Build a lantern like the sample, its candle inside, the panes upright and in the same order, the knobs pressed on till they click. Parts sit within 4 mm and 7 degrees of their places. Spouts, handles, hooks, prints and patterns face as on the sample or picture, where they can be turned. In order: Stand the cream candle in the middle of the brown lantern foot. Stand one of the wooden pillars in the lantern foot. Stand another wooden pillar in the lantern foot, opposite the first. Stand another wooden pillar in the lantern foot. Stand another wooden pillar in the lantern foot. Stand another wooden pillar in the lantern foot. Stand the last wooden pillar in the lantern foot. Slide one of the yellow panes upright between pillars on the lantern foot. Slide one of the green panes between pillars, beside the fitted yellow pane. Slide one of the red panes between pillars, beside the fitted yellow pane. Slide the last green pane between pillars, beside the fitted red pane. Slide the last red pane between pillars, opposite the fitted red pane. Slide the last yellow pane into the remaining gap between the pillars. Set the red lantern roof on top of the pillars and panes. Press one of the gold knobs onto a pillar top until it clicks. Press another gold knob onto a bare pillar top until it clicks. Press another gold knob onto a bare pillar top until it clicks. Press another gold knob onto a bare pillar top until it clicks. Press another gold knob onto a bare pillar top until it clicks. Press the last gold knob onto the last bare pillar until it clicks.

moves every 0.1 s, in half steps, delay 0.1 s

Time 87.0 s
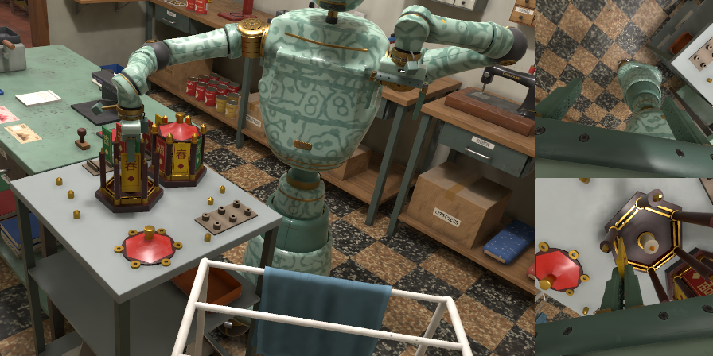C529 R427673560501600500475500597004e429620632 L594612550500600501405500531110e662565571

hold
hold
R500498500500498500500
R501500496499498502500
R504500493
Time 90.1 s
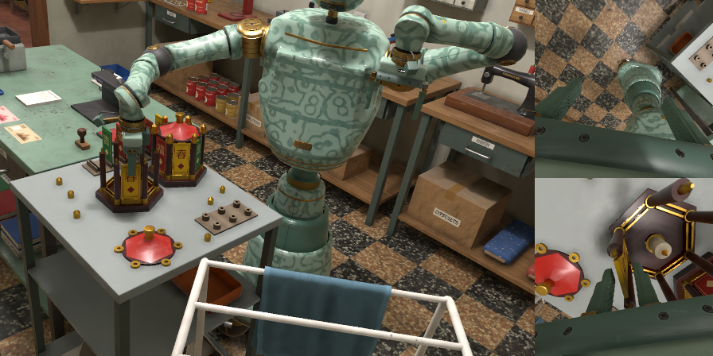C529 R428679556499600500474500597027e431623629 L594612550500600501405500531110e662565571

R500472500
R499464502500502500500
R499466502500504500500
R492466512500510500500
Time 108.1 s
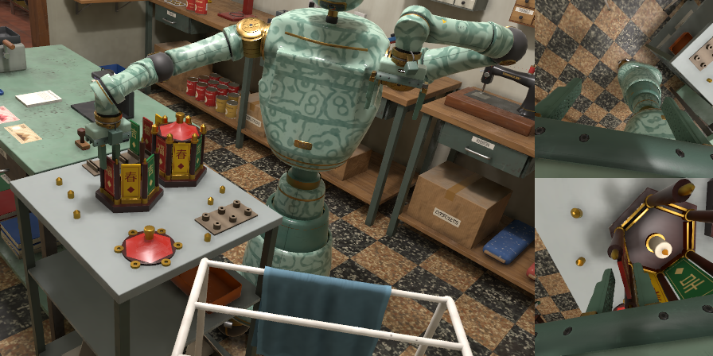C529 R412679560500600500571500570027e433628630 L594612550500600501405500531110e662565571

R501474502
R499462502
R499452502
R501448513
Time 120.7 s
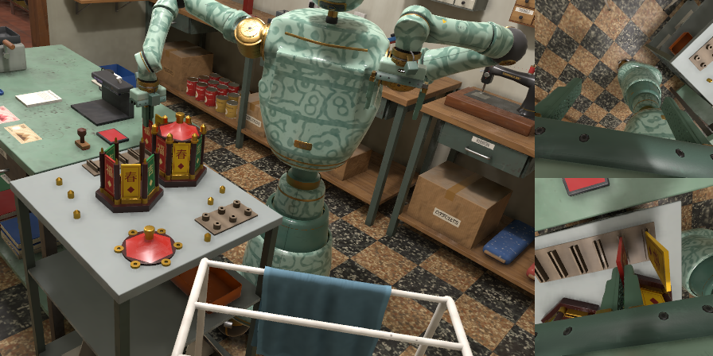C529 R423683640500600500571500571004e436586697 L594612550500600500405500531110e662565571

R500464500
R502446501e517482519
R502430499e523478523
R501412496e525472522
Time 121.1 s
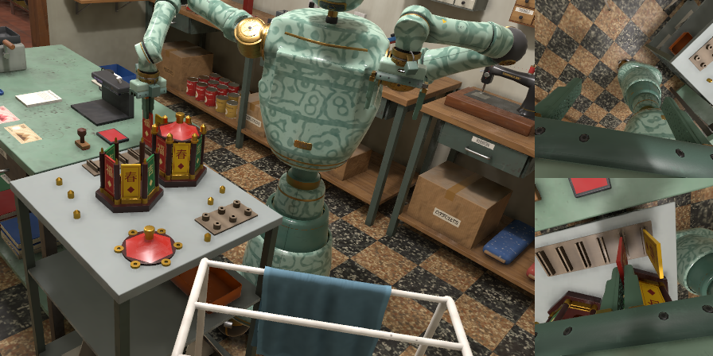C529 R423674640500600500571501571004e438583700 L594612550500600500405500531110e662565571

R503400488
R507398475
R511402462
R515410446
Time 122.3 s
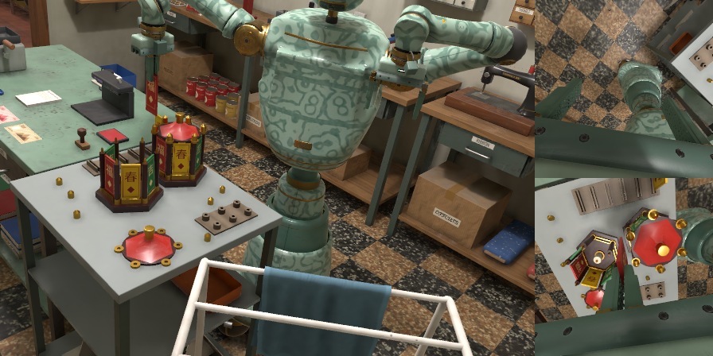C529 R434629599500600501571500571004e433569674 L594612550500600500405500531110e662565571

R522566431
R510588457
R504600480
R502598494
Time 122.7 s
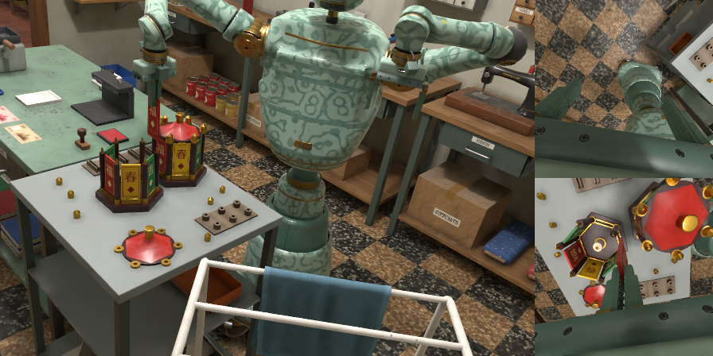C529 R437644586500600501570500571004e432568656 L594612550500600500405500531110e662565571

R502592501
R501588502
R499584502
R499568502
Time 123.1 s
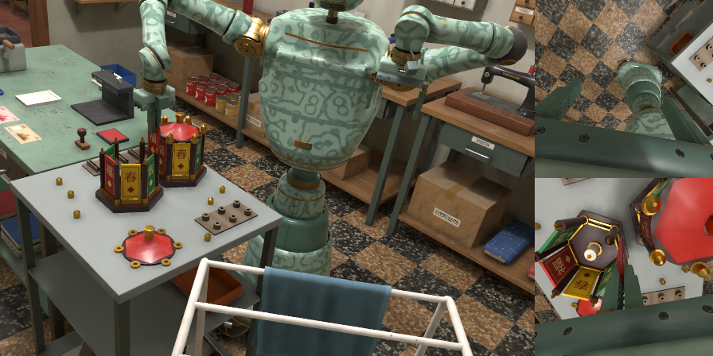C529 R438664586500600500571500571004e429575650 L594612550500600500405500531110e662565571

R499548502
R499524502
hold
hold
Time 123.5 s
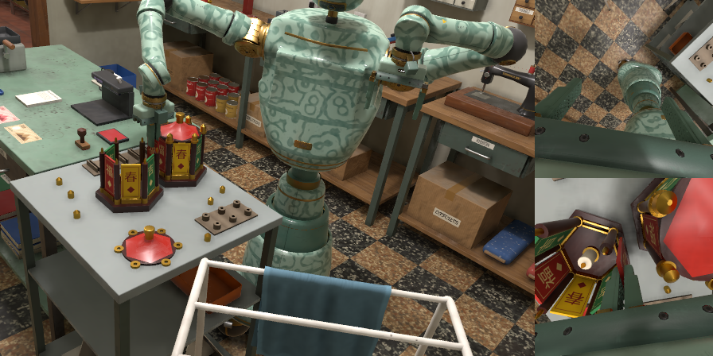C529 R437673586500600500571500571004e428579647 L594612550500600500405500531110e662565571

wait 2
R500500500
R497500495
R494500492
R494500492
R496502493
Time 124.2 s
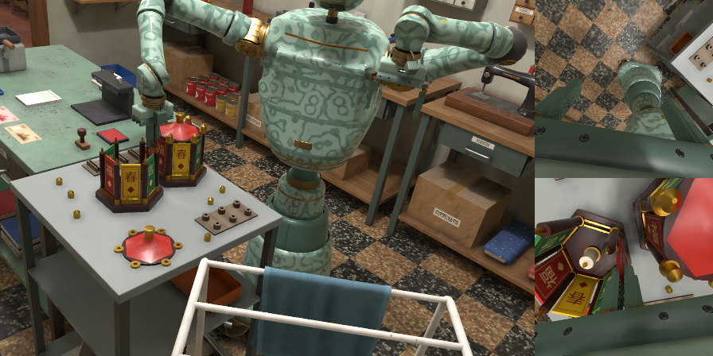C529 R437673585500600500571500571004e428580646 L594612550500600500405500531110e662565571

R495502495
R495502495
R497504497
R499506498
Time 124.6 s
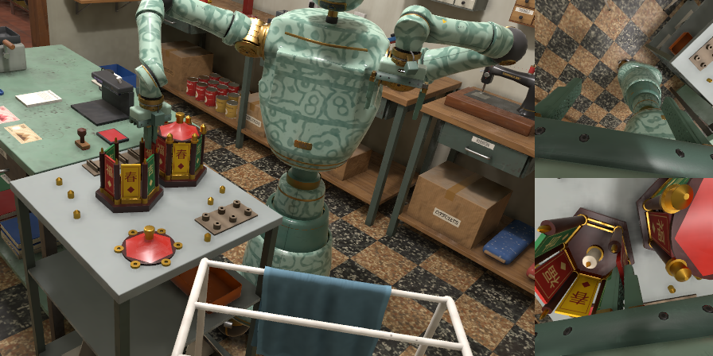C529 R436674583500600500571500571004e428580644 L594612550500600500405500531110e662565571

R500508500
R500510500
R499510502
R499510502
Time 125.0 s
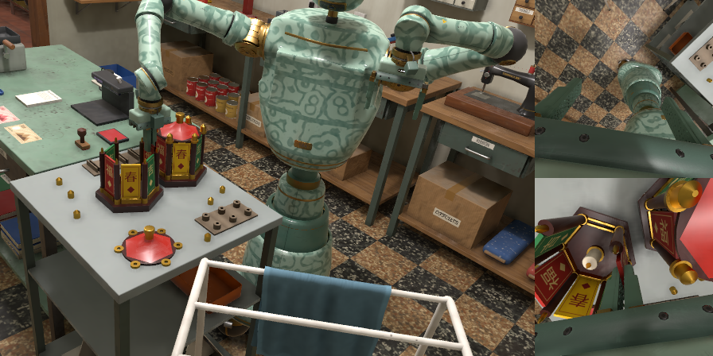C529 R435676583500600500571500571004e428581643 L594612550500600500405500531110e662565571

R502510501
R502510501
R500510500
R499508502
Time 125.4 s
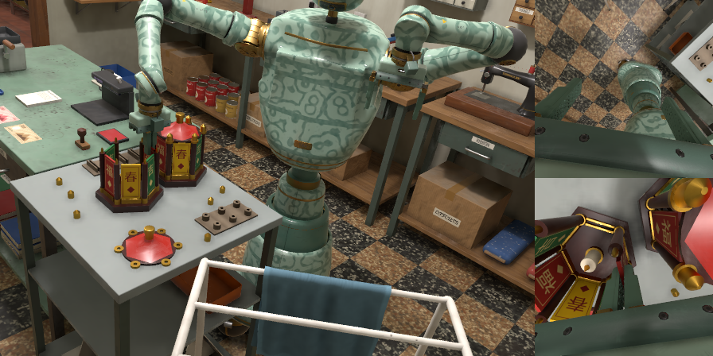C529 R435678583500600500571500571004e428582642 L594612550500600500405500531110e662565571

hold
hold
R500500500
hold
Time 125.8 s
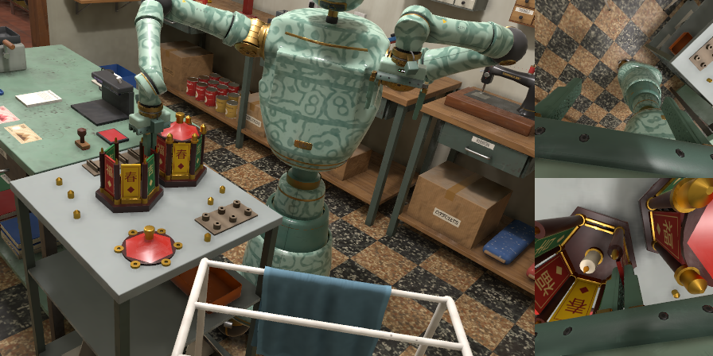C529 R435679583500600499571500571004e428582642 L594612550500600500405500531110e662565571

hold
hold
R500500500500500500523
hold
hold
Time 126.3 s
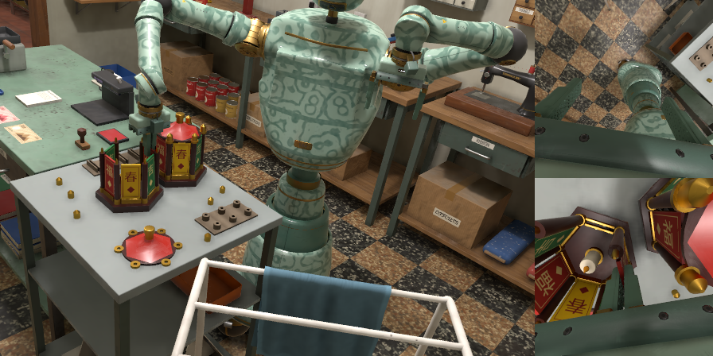C529 R435679583500600500571500571009e428582642 L594612550500600500405500531110e662565571

hold
R501492502
R501478502
R499468502
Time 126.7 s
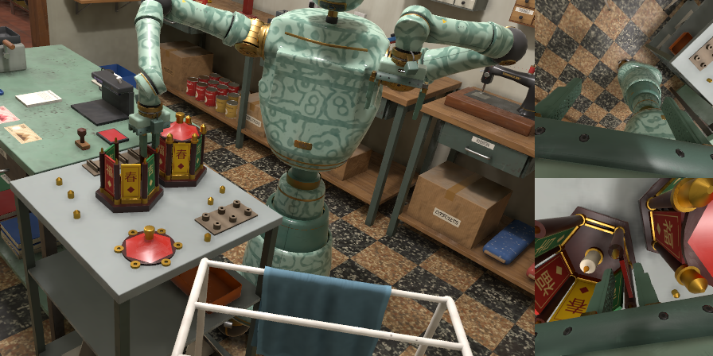C529 R435679583500600500571500571027e428582642 L594612550500600501405500531110e662565571

R500468500
R501466502
R499454510
R498446529
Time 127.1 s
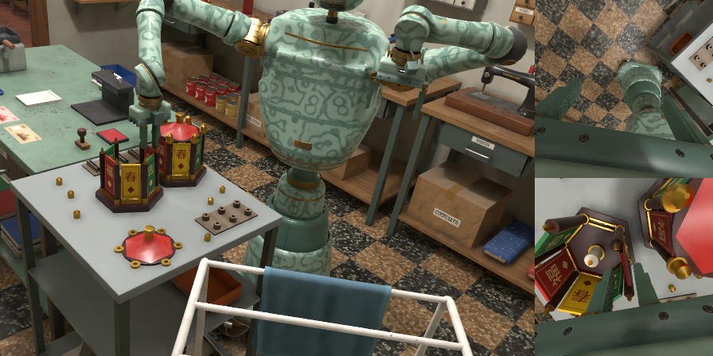C529 R435672583500600500571500571027e428579645 L594612550500600501405500531110e662565571

R496446557
R495456576
R495476576e489542597
R497490570502500501500e496542582
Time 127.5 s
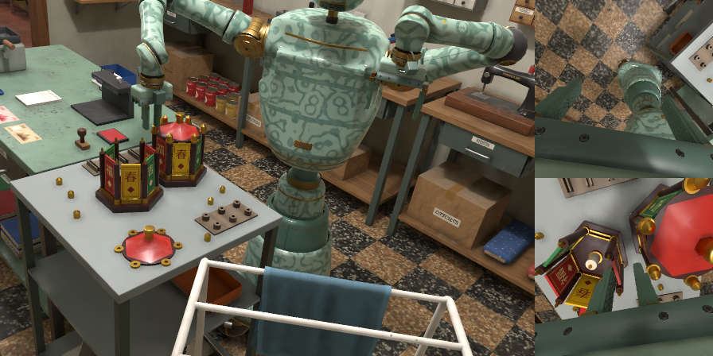C529 R434660594500600499571501571027e427579662 L594612550500600501405500531110e662565571

R496500572e512496568
R496504582e529452558
R495506592
R494508600
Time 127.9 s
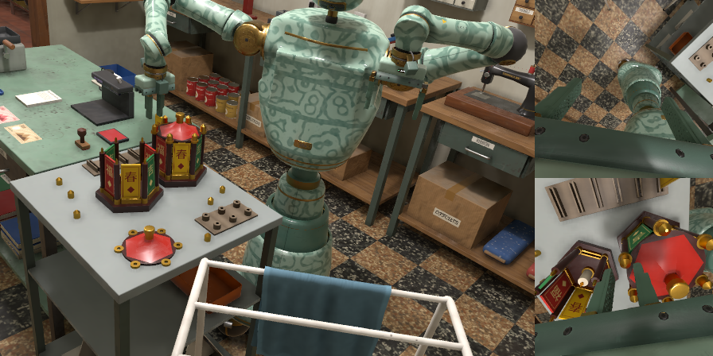C529 R434660610500600499571501571027e430579678 L594612550500600501405500531110e662565571

R491512604
R491518604
R493524598
R494536588
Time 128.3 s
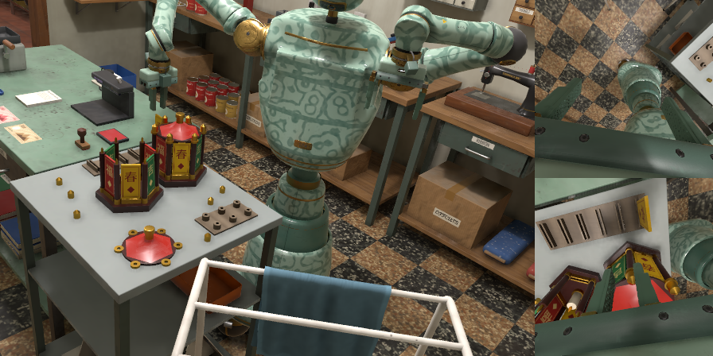C529 R432663632500600499571501571027e441567692 L594612550500600501405500531110e662565571

R495546576
R497546547
R498538520
R500520508
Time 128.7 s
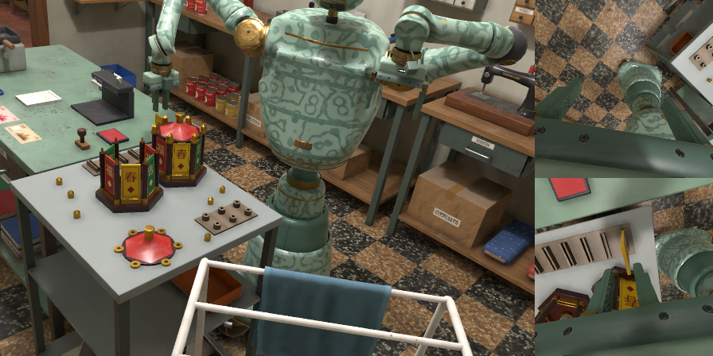C529 R431672648500600499571501571027e445566698 L594612550500600501405500531110e662565571

R499504502
Re500504506
hold
hold
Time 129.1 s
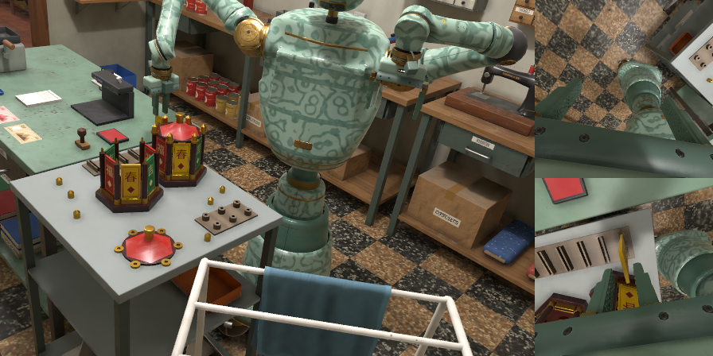C529 R431675649499600500571500571027e444568698 L594612550500600501405500531110e662565571

hold
hold
R502516501
R502532501
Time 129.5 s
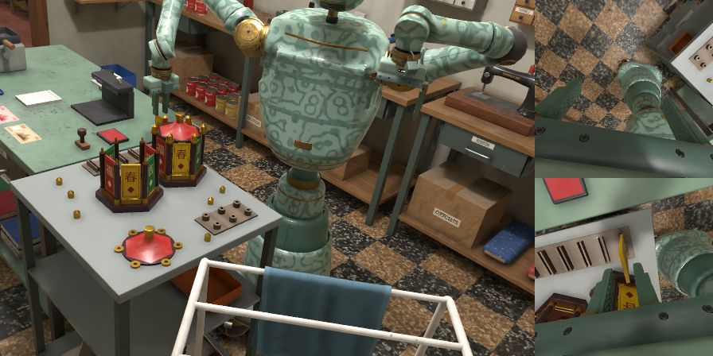C529 R431675649499600500571500571027e444568698 L594612550500600500405500531110e662565571

R500538500
R499534502
R500518500
R502504501
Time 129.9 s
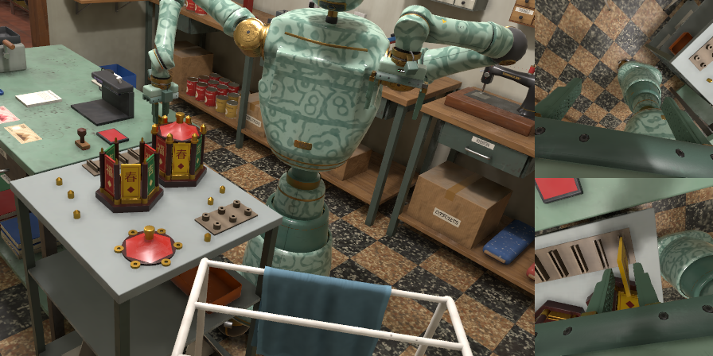C529 R431683649500600500571500571027e440573696 L594612550500600500405500531110e662565571

hold
R499500502500500500473
hold
hold
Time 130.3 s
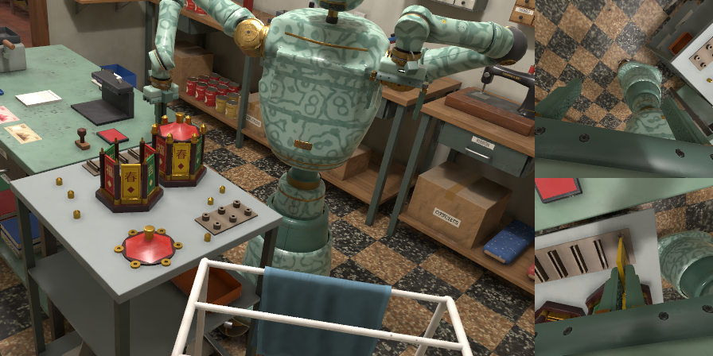C529 R431683649500600500571500571004e440573696 L594612550500600500405500531110e662565571

hold
R500496500
R500484500
R500470500
R498466499500496500500
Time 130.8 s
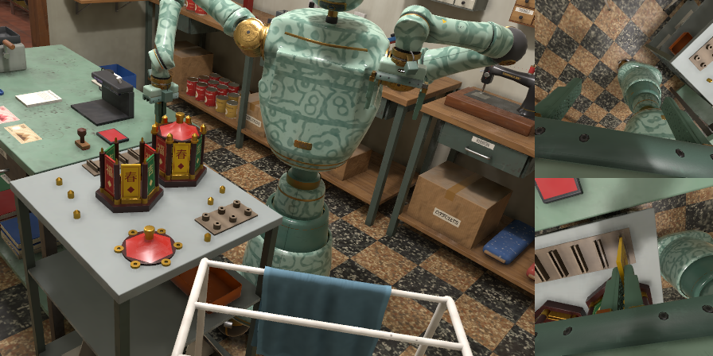C529 R431682649500600500571500571004e440572696 L594612550500600501405500531110e662565571

R493468496500490500500
R475468485501480498500
R456470473498474499500e497510503
R452480470498476499500e488520499
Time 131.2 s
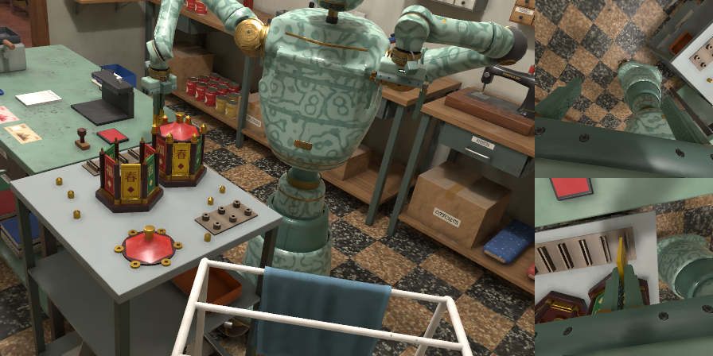C529 R429674648500600500565500576004e443569697 L594612550500600500405500531110e662565571

R460490474500478500500e483522493
R465496476500482500500
R466498472499482502500
R467498455499476502500
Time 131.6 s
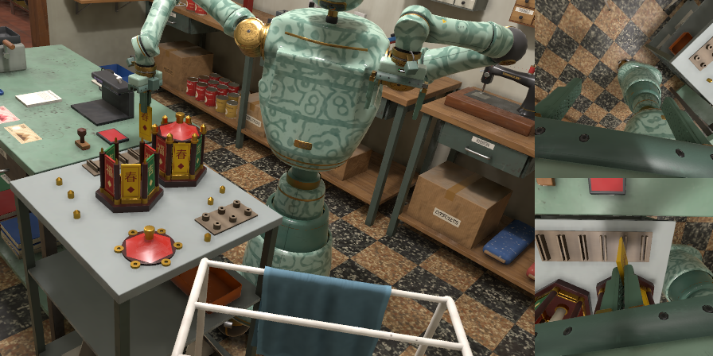C529 R419671642501600500551500586004e440574696 L594612550500600500405500531110e662565571

R468498437500468500500
R478498425500466500500
R490498418499466502500
R505496416499464502500
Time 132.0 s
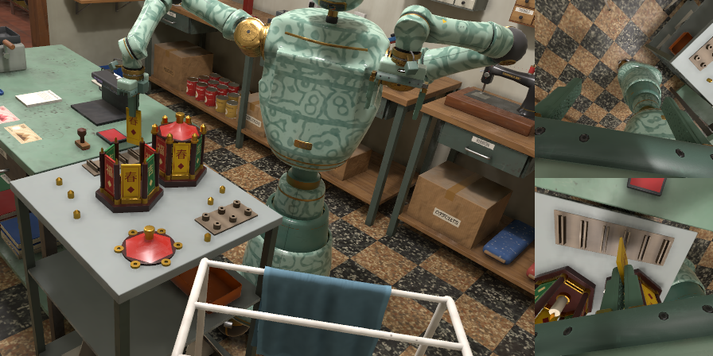C529 R413671629501600500530500595004e433583689 L594612550500600500405500531110e662565571

R513496416498464499500
R515496417498464499500
R517498418500466500500
R519500418499466502500
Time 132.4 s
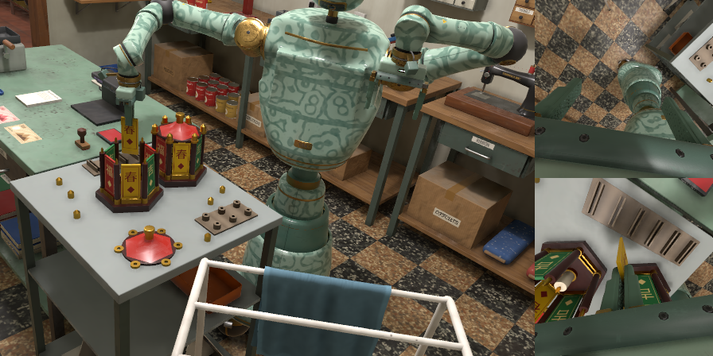C529 R415670610501600500503500600004e426599679 L594612550500600500405500531110e662565571

R518504422498466501500
R515510440499472502500
R510514459500480500500
R505508481500490500500
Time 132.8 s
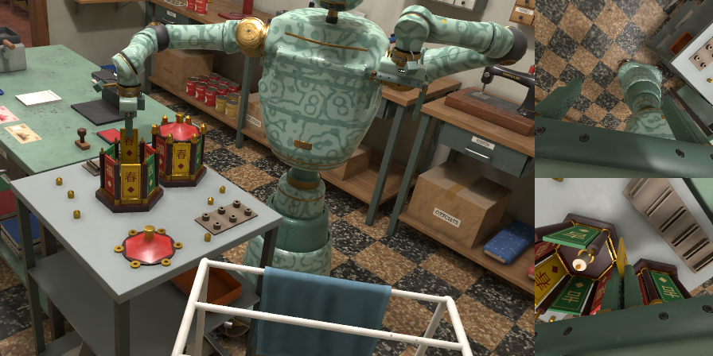C529 R418672594500600500478500598004e425617666 L594612550500600500405500531110e662565571

R501502496
hold
hold
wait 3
R499498502
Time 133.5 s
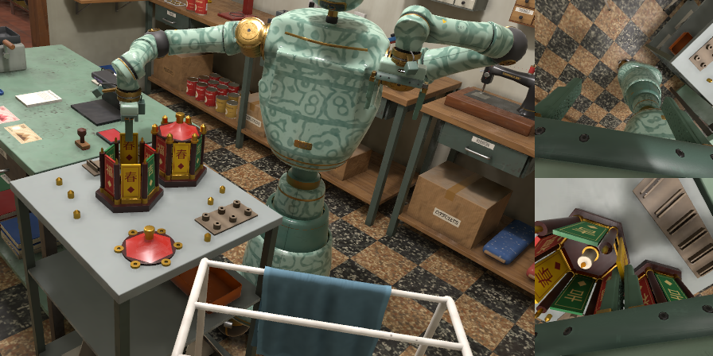C529 R418673591500600500474500597004e425620663 L594612550500600501405500531110e662565571

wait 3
R500500500
R502500494498502501500
R503500490
R505500491
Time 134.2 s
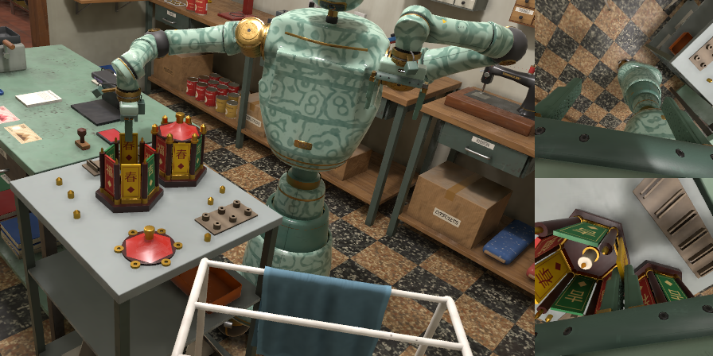C529 R418673591500600500475500597004e425620663 L594612550500600500405500531110e662565571

R504502493
R502504492
R502504494
R503504497
